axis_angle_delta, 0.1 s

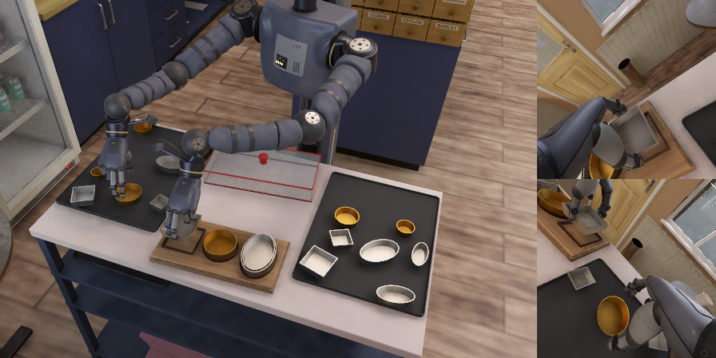R 739 -138 70, 0 0 -100, 83 56 0, 88, tips 15 -5 124, 24 98 125, 6 98 125, -10 40 66, -22 39 60. L 758 117 86, 0 0 -100, -93 -36 0, 77, tips 15 -2 125, 24 -94 126, 6 -94 125, -10 -43 56, -22 -42 51. Base. Camera 1306 816 1039, -59 -44 -68, -61 79 2

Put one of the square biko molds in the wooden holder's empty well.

right position: 0.0 0.0 0.0; gripper: 8.8; thumb: 0.0 0.0 0.0; middle: 0.0 0.0 0.0; ring: 0.0 0.0 0.0; little: 0.0 0.0 0.0
left position: -0.1 0.2 -1.9; rotation: 0.04 0.13 0.99 0.5; gripper: 6.3; thumb: 0.0 -1.5 0.0; index: 0.0 0.9 0.1; middle: 0.0 0.8 0.0; ring: 0.0 0.0 0.0; little: 0.1 0.1 0.0
base: 0.0 0.0 0.0
